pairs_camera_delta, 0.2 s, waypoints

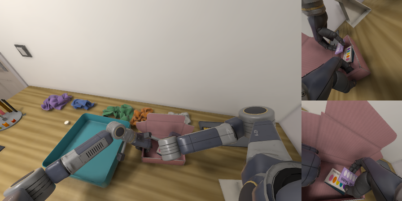R 102 238 637, 0 73 68, 46 -61 65, 43, tips 15 17 124, 24 75 125, 7 75 125, -10 42 56, -22 41 51. L -35 272 680, 0 65 76, -100 2 -1, 5, tips 13 -34 124, 23 -53 125, 7 -55 125, -10 -43 56, -22 -42 51. Base. Head -10 43. Camera 698, 0 -72 -69

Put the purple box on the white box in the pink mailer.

R: position x=-18 y=+15 z=+20 rotation rx=+0.4 ry=-1.2 rz=-1.1 grip=-14 thumb thumb_x=+1 thumb_y=+11 thumb_z=-2 index index_x=+0 index_y=-6 index_z=-1 middle middle_x=+0 middle_y=-5 middle_z=-1 ring ring_x=+0 ring_y=+0 ring_z=+0 little little_x=+1 little_y=-1 little_z=+1 | L: position x=+0 y=+0 z=+0 grip=-5 thumb thumb_x=+1 thumb_y=-9 thumb_z=-3 index index_x=-1 index_y=+3 index_z=-1 middle middle_x=-1 middle_y=+5 middle_z=-3 ring ring_x=+0 ring_y=+1 ring_z=+0 little little_x=+0 little_y=+0 little_z=+0 | base forward=+0 left=+0 turn_left=+0.0 | head pan=-0.1 tilt=+0.0
